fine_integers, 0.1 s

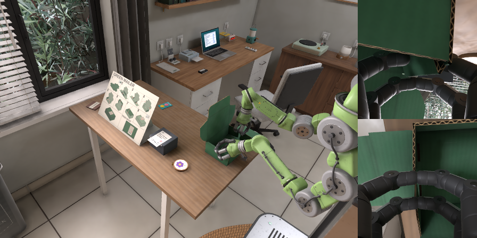R 506 -111 62, -5 0 -100, 6 100 0, 0, tips 19 -5 129, 18 5 130, -18 5 130, -18 -5 129. L 521 118 67, 77 9 -64, -20 97 -11, 13, tips 18 12 130, 18 -16 129, -18 -6 130, -18 4 130. Base. Camera 107 974 953, 50 -62 -60, -74 -67 7
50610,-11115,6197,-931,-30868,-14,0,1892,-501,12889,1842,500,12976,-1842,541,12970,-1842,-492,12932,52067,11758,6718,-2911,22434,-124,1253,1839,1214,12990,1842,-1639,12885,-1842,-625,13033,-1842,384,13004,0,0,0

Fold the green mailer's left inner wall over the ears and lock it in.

50506,-11158,5882,-931,-30900,-11,0,1875,470,12313,1842,-1253,11796,-1842,-1093,11768,-1842,1105,11796,52069,11654,5569,-2769,22524,195,0,1843,187,12319,1842,-221,12145,-1842,1140,11831,-1842,-1315,11811,-9,-8,-3
